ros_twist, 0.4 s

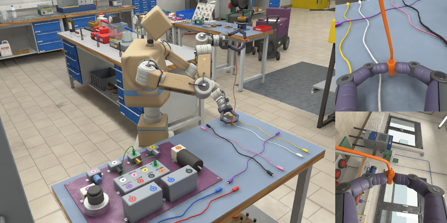R 545 -107 524, 100 6 -1, 0 16 99, 7, tips 0 -13 131, 0 10 130. L 501 -86 17, 34 -83 -44, -93 -38 -1, 7, tips 0 12 129, 0 -11 129. Base. Camera 272 -1722 906, -9 89 -44, 100 8 -4

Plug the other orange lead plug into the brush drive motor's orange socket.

right_twist: {linear: {x: 0.059, y: -0.132, z: -0.080}, angular: {x: 0.43, y: 0.36, z: -0.27}}
right_gripper: {position: 0.000}
right_thumb: {thumb_x: 0.000, thumb_y: 0.000, thumb_z: 0.000}
right_index: {index_x: 0.000, index_y: 0.000, index_z: 0.000}
left_twist: {linear: {x: 0.000, y: -0.016, z: 0.077}, angular: {x: 0.00, y: 0.00, z: -0.02}}
left_gripper: {position: 0.000}
left_thumb: {thumb_x: 0.000, thumb_y: 0.021, thumb_z: 0.023}
left_index: {index_x: 0.000, index_y: -0.030, index_z: 0.036}
cmd_vel: {linear: {x: 0.000, y: 0.000}, angular: {z: 0.000}}
